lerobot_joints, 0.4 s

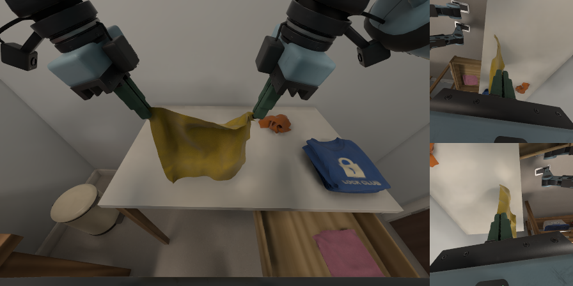R joints 138 33 -74 108 108 -96 -9, 442 -89 1135, 15 20 -97, -99 3 -14, 2. L joints 152 44 -93 110 119 -84 -21, 443 138 1135, 12 -26 -96, 99 2 12, 2. Torso joints 389. Base. Head 0 46. Camera 201 0 1293, 70 0 -72, 0 -100 0
{"right_j1.pos": 137.8, "right_j2.pos": 33.3, "right_j3.pos": -74.3, "right_j4.pos": 108.0, "right_j5.pos": 108.4, "right_j6.pos": -95.9, "right_j7.pos": -9.5, "right_grip.pos": 1, "left_j1.pos": 151.8, "left_j2.pos": 44.0, "left_j3.pos": -92.7, "left_j4.pos": 110.3, "left_j5.pos": 119.1, "left_j6.pos": -84.0, "left_j7.pos": -21.4, "left_grip.pos": 2, "t1.pos": 388.5, "forward.pos": 0.0, "left.pos": 0.0, "turn_left.pos": 0.0, "pan.pos": 0.0, "tilt.pos": 45.9}

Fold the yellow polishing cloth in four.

{"right_j1.pos": 138.0, "right_j2.pos": 35.5, "right_j3.pos": -73.1, "right_j4.pos": 111.4, "right_j5.pos": 110.7, "right_j6.pos": -96.5, "right_j7.pos": -8.2, "right_grip.pos": 4, "left_j1.pos": 150.6, "left_j2.pos": 46.8, "left_j3.pos": -89.6, "left_j4.pos": 113.7, "left_j5.pos": 119.6, "left_j6.pos": -86.0, "left_j7.pos": -19.7, "left_grip.pos": 0, "t1.pos": 388.3, "forward.pos": 0.0, "left.pos": 0.0, "turn_left.pos": 0.0, "pan.pos": -0.1, "tilt.pos": 45.9}
